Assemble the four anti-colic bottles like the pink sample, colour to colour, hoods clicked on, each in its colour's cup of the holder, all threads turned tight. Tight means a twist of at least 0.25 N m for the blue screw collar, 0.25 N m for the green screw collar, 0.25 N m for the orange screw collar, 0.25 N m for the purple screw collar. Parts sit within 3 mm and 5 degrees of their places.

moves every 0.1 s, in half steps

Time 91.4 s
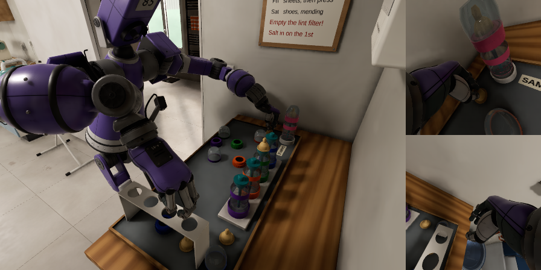C532 R485584322500600500574500433028t515526624i524568625m506568625r490540566e391536338 L581638485501600500412501453003t516463624i524445625m506444626r490460563e515577535

L502458499t500492497
L500428496r500500497
L496406490
L492392477
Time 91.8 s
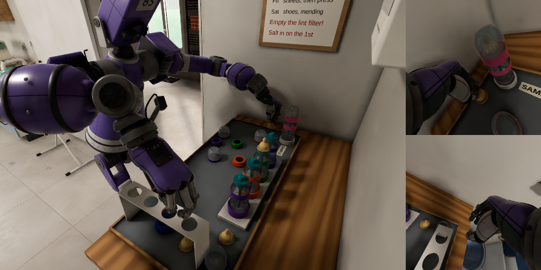C532 R485584322500600500574500433028t515526624i524568625m506568625r490540566e391536338 L580624484501600500412501453003t516462624i524445625m506444625r490460559e516573535

L488386463t500491497i498505498m499505497r500499498
L481388441t500490497m499506497r500499498
L476402425r500499498e535480440
L471422407r500499498e539482423
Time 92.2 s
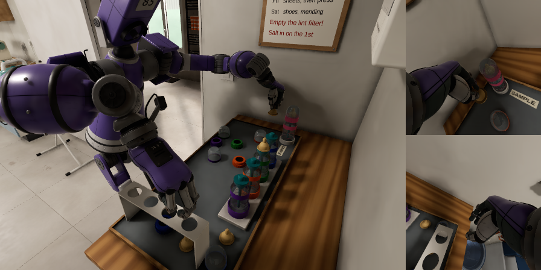C532 R485584322500600500574500433028t515526624i524568625m506568625r490540566e391536338 L577602473501600500412501453003t516462624i523445625m506444625r490459557e521569528

L469436392t500491497m500504498e539478409
L466460384t500493498i500504499m500504499r500499499e533468407
L465470378t500491497r500499500e528446406
L463484379t500490497i499505498m500505498e521438406
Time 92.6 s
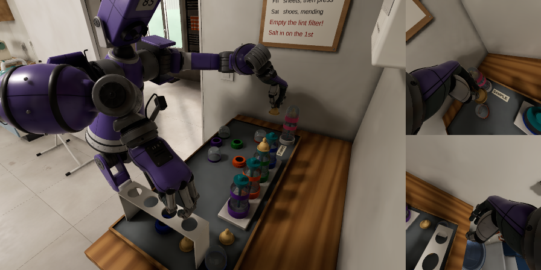C532 R485584322500600500574500433028t515526624i524568625m506568625r490540566e391536338 L570592449501600500412501453003t516462624i524445625m506444626r490458556e528562508

L464490381m500506497e511436403
L468500390t500490497e503444408
L471510402i499505498e496450415
L480528435e494470442
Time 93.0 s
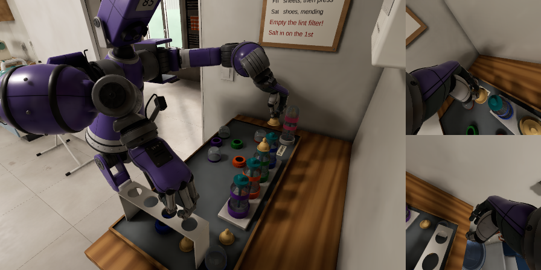C532 R485584322500600500574500433028t515526624i524568625m506568625r490540566e391536338 L563592426501600501412501453002t516462624i524445625m506444625r490457556e529550489

L488532463e495484470
L497526488e499498491
hold
L500500500
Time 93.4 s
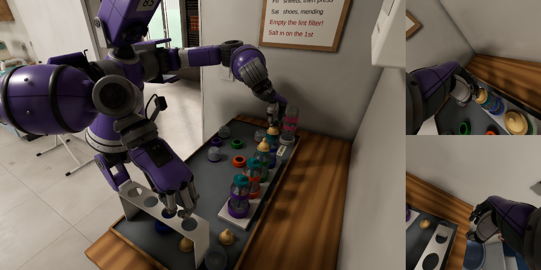C532 R485584322500600500574500433028t515526624i524568625m506568625r490540566e391536338 L562596421501600500412501453002t516462624i524445625m506444625r490457556e529548484

hold
hold
L499502498506500498500
L498502497514500496500e494484475
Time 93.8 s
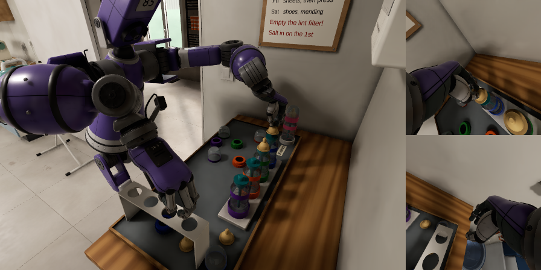C532 R485584322500600500574500433028t515526624i524568625m506568625r490540566e391536338 L561596421501600502412502453002t516462624i524445625m506444625r490457556e529548484

L497502495
L498502497
L501512502e500498500
L501514502
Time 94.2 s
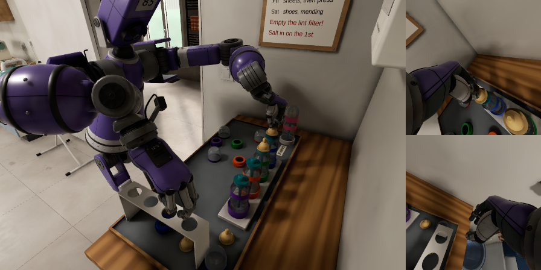C532 R485584322500600500574500433028t515526624i524568625m506568625r490540566e391536338 L561598421503600506412505453002t516462624i524445625m506444625r490457556e528546481

L500514500
L500516500
L500514500
L500510500
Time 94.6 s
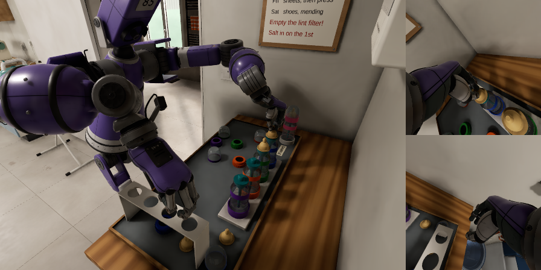C532 R485584322500600500574500433028t515526624i524568625m506568625r490540566e391536338 L561601421502600506412505453002t516462624i524445625m506444625r490457556e528547481

L500506500
L500502500
hold
hold
R513514509i500499500 Lt500495499i499502500m500503499
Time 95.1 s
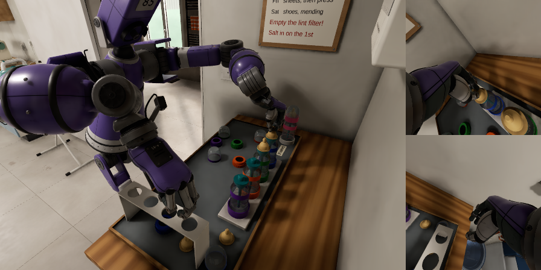C532 R485584322500600500574500433028t515526624i524568625m506568625r490540566e391536338 L561601421503600506412505453002t516462624i524445625m506444625r490457556e528548481

R526532519 L500500500t500501500i500501500m500501500
R542554532500498500500 Li500499500m500499500
R555570541 Lt500502500i500498500m500498500
R563582547500498500500e577504501 L500500500t500502500i500497500m500497500
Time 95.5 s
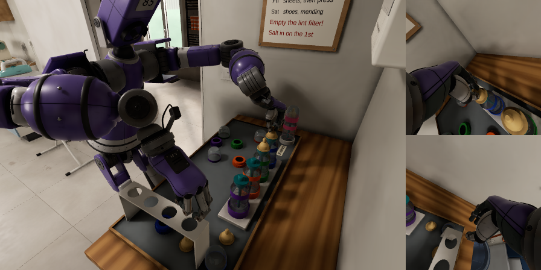C532 R493594328500600500574501433027t515526624i524567625m506568625r490540566e400537337 L561601421503600506412505453005t516464624i524444625m506443626r490457556e528548481

R570590550500496500500 L500496500t500503500i500497500m500497500
R571598552499496498500 L500478500t500508500i500491500m500491500r500501504
R565602549499496498500 L503462505500504500500m500493500r500502506e498470508
R555600541e580540513 L508448528500520500500r500503507e500452548
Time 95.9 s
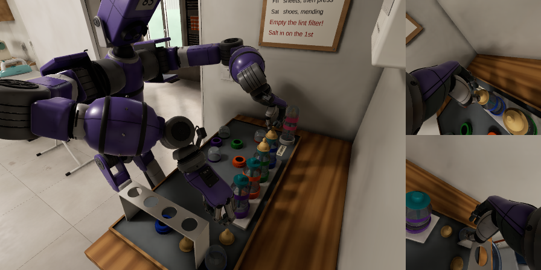C532 R507614338499600500576500435027t515526624i524567625m506568625r490540566e418541338 L561597421503600506411505454019t516470624i524436625m506435626r490458559e528545482

R542594532e566540515 L511450555498536501500r500501505e502458592
R526576522 L515460569497550502500r500500504
R512556511 L516474570495556503500
R504532502 L517480567496560505500r500500502
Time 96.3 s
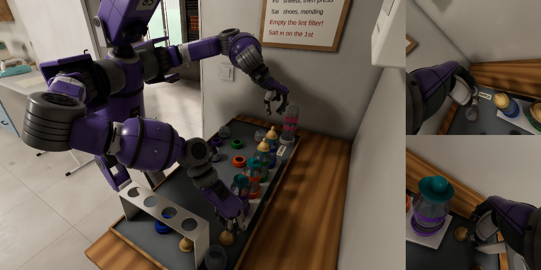C532 R513630343500600500576500435027t515526624i524567625m506568625r490540566e429549341 L564589434503600503401504485023t516472624i524434625m506434626r490459565e527540503

L516482566496560505500
L516484570498558504500
R500500500500498500500 L519484574498556504500
R500500500 L517488567499544503500
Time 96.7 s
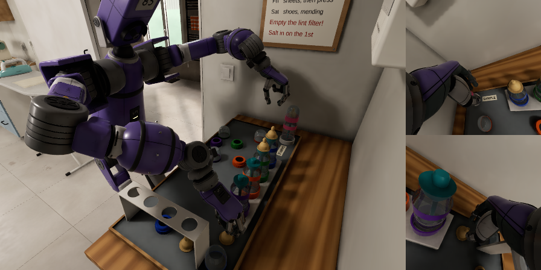C532 R514632343500600500577500436027t515526624i524567625m506568625r490540566e429550341 L568585448501600500403501526023t515472624i524434625m506434626r490460566e522543527

L515490552499528503500
L509494530498514501500
L504498510
hold
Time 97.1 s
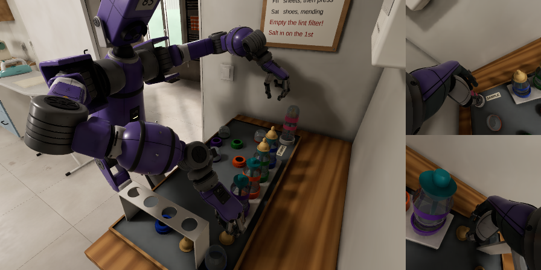C532 R513632343500600500577500436027t515526624i524567625m506568625r490540566e429550341 L570584455500600499408501538023t515472624i524434625m506434626r490460566e518546534

hold
R500514500
R500526500500502500500t500503500i500499500m500498500
R500532500t500505500i500496500m500496500
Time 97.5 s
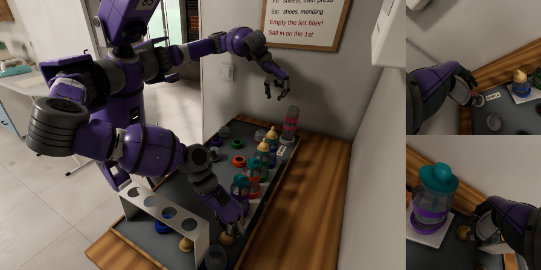C532 R513634343500600500577500436027t515526624i524567625m506568625r490540566e429552341 L569584455500600499408501538023t515472624i524434625m506434626r490460566e518546534

R500524500
R500514500t500504500i500496500m500496500
Rt500504500i500496500m500496500
Rt500504500i500496500
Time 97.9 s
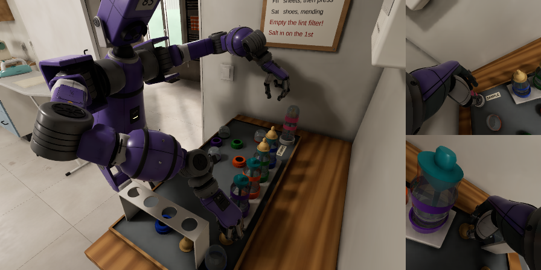C532 R514638343500600500576500435016t515532624i524563625m506563625r490540566e430554341 L570584455500600499408500538023t515472624i524434625m506434626r490460566e518546534

Rt500504500i500496500m500496500
Rt500504500i500496500m500496500
Rt500504500i500496500
Rt500504500i500496500m500496500
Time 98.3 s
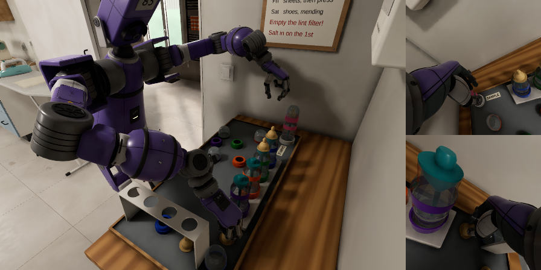C532 R514638343500600500576500435007t515536624i524558625m506558625r490540566e430554341 L570584455500600499408500538023t515472624i524434625m506434626r490460566e518546534

Rt499500500i500495500m500496500
Rt500499500i500501500m500498500
Rt500506498i499499499m500500499
Rt501512497i499498499m500499499r500500497
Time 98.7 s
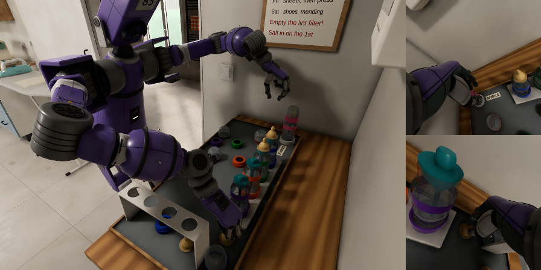C532 R513638343500600500576500435007t515535625i524556625m506556625r490540566e430554341 L570584455500600499408500538023t515472624i524434625m506434626r490460566e518546534

R500498500t501510497
R500480500i499495499m500497499r500500497e497484499
R500458500i499494498m500496498r500500497e492470498
R501428502r500500497e486456497
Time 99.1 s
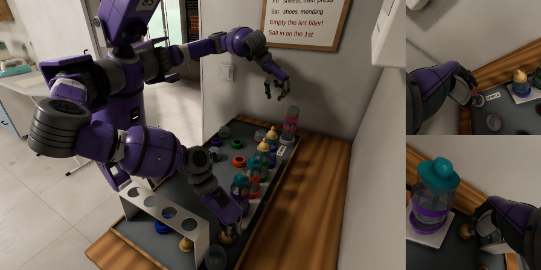C532 R514634343500600500576500435004t515538624i524557626m506557625r490540563e429551341 L570584455500600499408500538023t515472624i524434625m506434626r490460566e518546534

R503406505500498500500r500500497e483446499
R508386512t501508497r500500497
R512372519500498500500t501509497
R517382534501498502500t501510497i498495498m500496498r500501497
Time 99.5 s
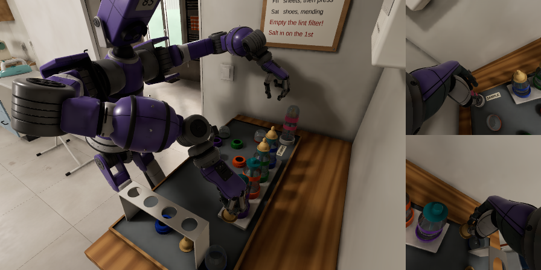C532 R515611345500600500577499436004t515538624i524556625m506557625r490540559e426539341 L569584455500600499408500538023t515472624i524434625m506434626r490460566e518546534

R527386547e514442522
R540404570500498500500e535444532
R550430586500496500500i499494498r500501499e556454543
R558464603e574474550
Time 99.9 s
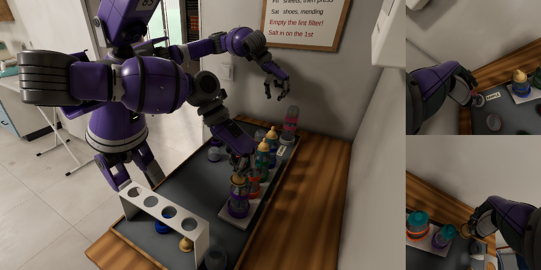C532 R522592358500600500578500438003t515538624i524556625m506557624r490541557e433529347 L569584455500600499408500538023t515472624i524434625m506434626r490460566e518546534

R563486607500498500500e582484557
R557512601r500501499e583500559
R554516591e572504556
R536528565
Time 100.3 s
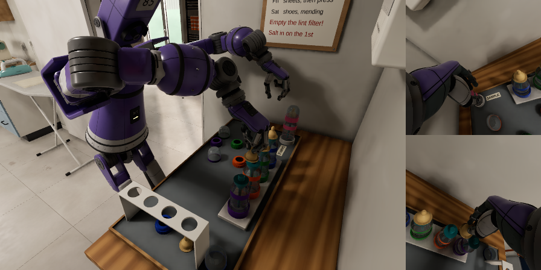C532 R534591379500600500579500438003t515538624i524556625m506557624r490543556e449527359 L570584455500600499408501538023t515472624i524434625m506434626r490460566e518546534

R521536536500498500500
R508524512
hold
hold
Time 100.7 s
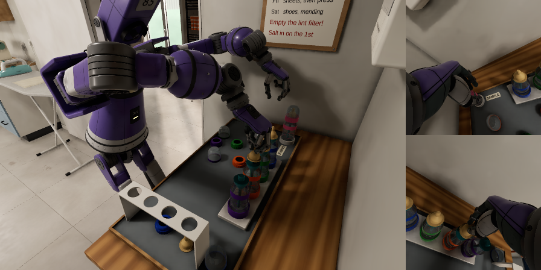C532 R537596384500600500579500439003t515538624i524556625m506557624r490543555e453530362 L570584455500600499408500538023t515472624i524434625m506434626r490460566e518546534

hold
R500502500501500497500
R501506502501500494500
R500512500
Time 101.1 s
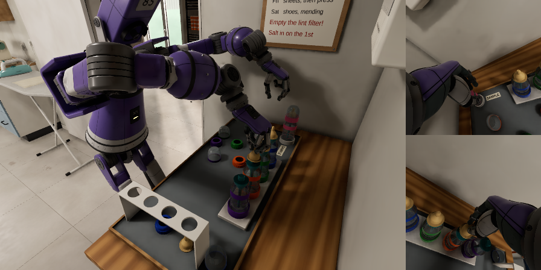C532 R537597384502600500579499439003t515538624i524556625m506557624r490543555e453530361 L570584455500600499408500538023t515472624i524434625m506434626r490460566e518546534

R500516500
R500516500
R500516500
R500514500
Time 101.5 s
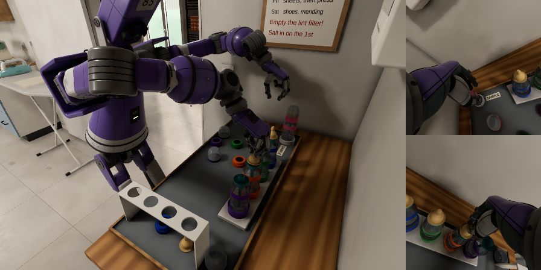C532 R537600384502600500579498439003t515538624i524556625m506557624r490543555e453532361 L570584455500600499408500538023t515472624i524434625m506434626r490460566e518546534

R500510500
hold
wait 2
Rt501505498i499497499m500498499
Rt500501500i500499500m500499500
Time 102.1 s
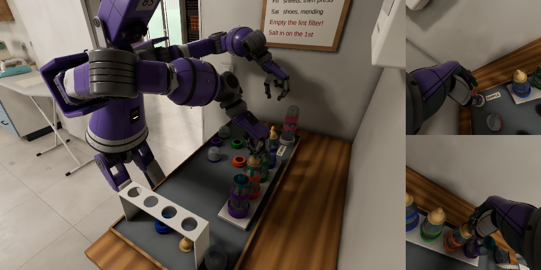C532 R537601384502600500579498439004t515538624i524556625m506557624r490543555e453533361 L570584455500600499408500538023t515472624i524434625m506434626r490460566e518546534

R500500500t500499500i500501500m500501500
Rt500499500i500502500m500502500
Rt500498500i500503500m500503500
Rt500497500i500503500m500503500
Rt500492500i500508500m500508500r500499504
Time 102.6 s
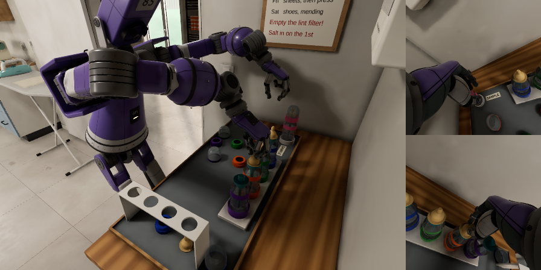C532 R537601384502600500579498439010t515535624i524559625m506560625r490543555e453533361 L570584455500600499408500538023t515472624i524434625m506434626r490460566e518546534

Rr500499505
Rt500494500m500505501r500499505
Rr500499506
Rr500499505
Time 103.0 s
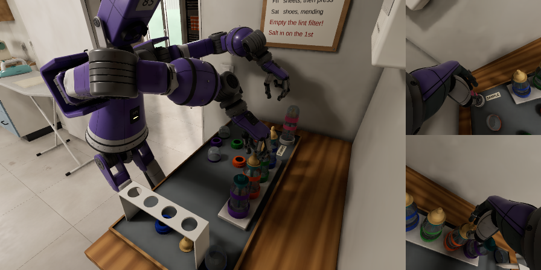C532 R537601384502600500579498439024t515528624i524566625m506567625r490541561e453533361 L570584455500600499408500538023t515472624i524434625m506434626r490460566e518546534

Rr500499504
Rr500499502
R500498500
Rr500500501
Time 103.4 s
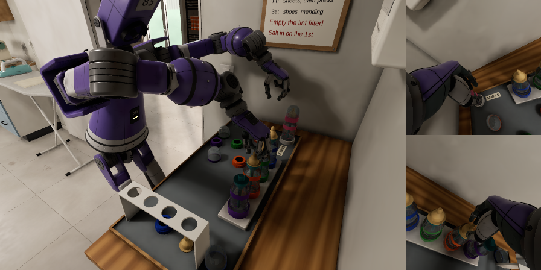C532 R537601384502600500579498439024t515527624i524566625m506567626r490540566e453533361 L570584455500600499408500538023t515472624i524434625m506434626r490460566e518546534

hold
R500488500
R500468500
R484450486503500498500t500495500i499505500m500505500e475474487
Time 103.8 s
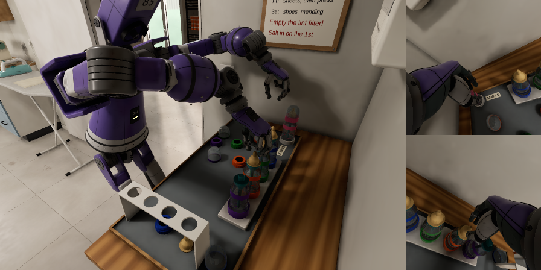C532 R537597384502600501579498439024t515527624i524566625m506567626r490540566e453532361 L570584455500600499408500538023t515472624i524434625m506434626r490460566e518546534

R460442464507500496500t500489500i499511500m500511500e439468461
R433454436512502492500t500488500i500512500m500512500e407478436
R413476416517502489500t500491500e379502418
R402500406521500484500i500504500e358526415
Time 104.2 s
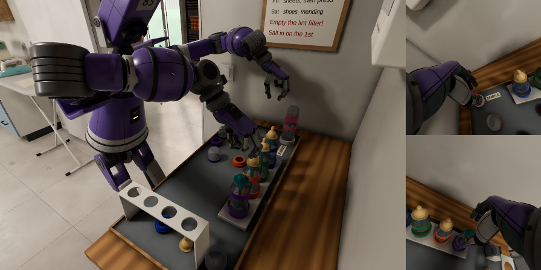C532 R523589370509599510579499438048t515515624i524578626m506579626r490540566e435528349 L569584455500600499408500538023t515472624i524434625m506434626r490460566e518546534

R401512404523500483500e348544426
R398516404523502483500e339554441
R397520402524502482500e340562462
R398524404524502482500
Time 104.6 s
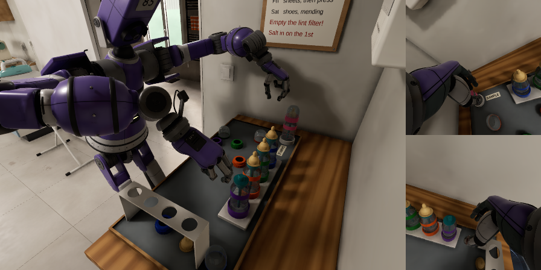C532 R502592351522594526578499437050t515514624i524579626m506579626r490540566e403538337 L570584455500600499408500538023t515472624i524434625m506434626r490460566e518546534

R399522401526502481500
R401536404525502484500
R407544410524502482500
R415564419523502483500
